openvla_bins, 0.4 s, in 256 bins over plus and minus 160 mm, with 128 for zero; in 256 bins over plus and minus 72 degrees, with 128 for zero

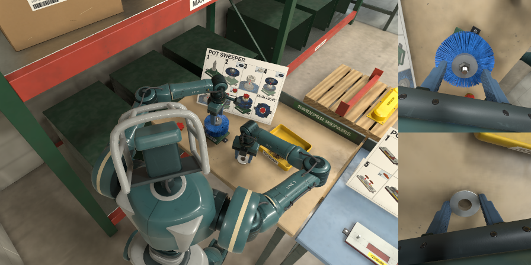R 206 120 1248, 1 63 77, 91 31 -26, 52. L 84 -70 1261, 1 62 78, -50 68 -54, 64. Base. Camera 1064, -2 -63 -78

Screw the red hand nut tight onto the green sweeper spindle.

128 128 128 128 128 128 93 79 110 122 127 119 116 148 128 128 128
